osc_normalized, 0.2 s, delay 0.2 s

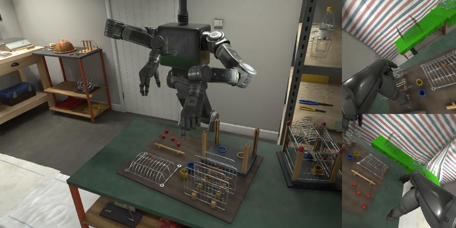R 429 76 273, 0 0 -100, 100 0 0, 96, tips 15 -12 123, 24 105 124, 6 106 125, -10 40 66, -21 39 60. L 610 389 227, 0 1 -100, -98 -20 0, 72, tips 15 12 123, 15 -106 124, 6 -43 75, -10 -41 66, -21 -39 60. Base. Camera 1349 825 757, -72 -50 -47, -55 83 -4

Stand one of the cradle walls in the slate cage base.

[0.001, -0.003, 0.000, 0.000, 0.000, 0.000, -1.00, 0.000, 0.000, 0.000, 0.000, 0.000, 0.000, 0.000, 0.000, 0.000, 0.000, 0.000, 0.000, 0.000, 0.000, 0.000, 0.001, -0.003, 0.000, 0.000, 0.000, 0.000, -0.48, 0.000, 0.000, 0.000, 0.000, 0.000, 0.000, 0.000, 0.000, 0.000, 0.000, 0.000, 0.000, 0.000, 0.000, 0.000, -0.054, 0.256, -0.019]
